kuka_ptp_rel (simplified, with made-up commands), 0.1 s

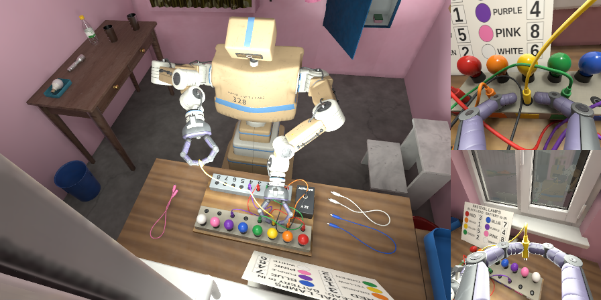R joints 134 14 -95 72 -52 -12 -137, 649 -65 368, 88 33 -35, 34 -94 -2, 5, tips 0 -11 129, 0 10 130. L joints 115 12 -124 84 -45 -38 -110, 675 177 57, 87 6 -48, 5 -100 -3, 25, tips 0 20 130, 0 -21 131. Torso joints 306. Base. Camera 1063 180 1048, -57 -22 -80, -23 97 -10

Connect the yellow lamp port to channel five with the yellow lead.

R: GRIP(0.0)
L: PTP_REL {A1 0.08, A2 0.00, A3 0.05, A4 -0.04, A5 -0.09, A6 0.16, A7 -0.04}
L: GRIP(27.5)
